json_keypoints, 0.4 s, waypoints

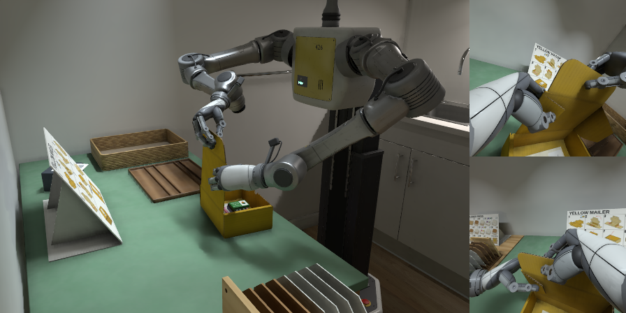R 598 150 1069, 7 67 -74, 100 -5 6, 0, tips 17 43 132, 24 57 135, 3 54 135, -11 53 130. L 604 194 976, -8 -90 -42, -99 12 -7, 3, tips 16 -36 132, 24 -55 135, 5 -55 135, -12 -56 130. Base. Camera 1070 1127 1396, -46 -83 -33, -88 48 0
{"right": {"points": [589.3, 69.3, 1157.3, 588.1, 150.1, 1068.0, 608.0, 149.2, 1069.1], "thumb": [17.5, 43.3, 132.5], "index": [23.9, 56.7, 134.7], "middle": [3.5, 54.2, 134.6], "ring": [-11.5, 52.5, 130.2]}, "left": {"points": [614.5, 302.0, 1026.8, 593.1, 195.1, 975.4, 615.7, 192.3, 976.9], "thumb": [16.3, -35.9, 132.1], "index": [24.4, -54.6, 134.7], "middle": [4.7, -55.4, 134.6], "ring": [-11.6, -56.2, 129.6]}, "base": [0.0, 0.0, 0.000]}

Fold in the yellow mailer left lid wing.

{"right": {"points": [590.9, 69.6, 1149.3, 589.3, 149.6, 1059.3, 609.3, 148.6, 1060.3], "thumb": [22.4, 79.8, 112.6], "index": [20.5, 35.2, 123.5], "middle": [5.6, 42.3, 127.9], "ring": [-11.1, 48.3, 128.1]}, "left": {"points": [614.2, 302.8, 1026.4, 592.5, 196.0, 974.9, 615.4, 193.2, 976.3], "thumb": [16.3, -34.8, 132.2], "index": [24.5, -55.4, 134.5], "middle": [4.7, -56.0, 134.8], "ring": [-11.6, -57.2, 129.7]}, "base": [0.0, -0.1, 0.000]}
